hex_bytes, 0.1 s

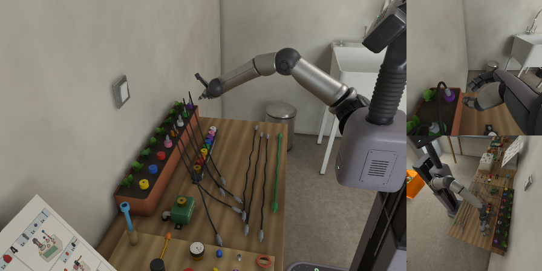R -33 632 1264, -63 67 38, 57 7 82, 21, tips 12 22 104, 20 57 105, 5 56 105, -8 33 56. Base. Camera 808, -3 56 83, 100 5 0

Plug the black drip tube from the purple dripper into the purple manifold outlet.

7407A975A7A775F8DDBC0800800800800800800800800800800800800800800800
